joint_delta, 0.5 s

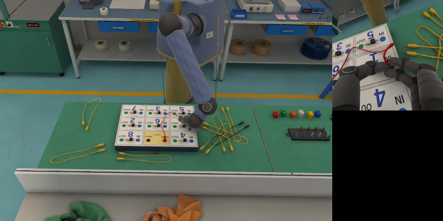R joints -39 131 -7 89 -64 69 73, 519 -666 73, -45 47 -76, 87 44 -24, 0, tips 0 -13 160, 15 12 161, -15 3 157. Torso joints 554. Base. Camera 1166 -1551 1194, -50 53 -68, 71 70 2

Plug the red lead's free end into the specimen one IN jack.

R500500501497501497501500t500509495i500487492m500499499 B500500500
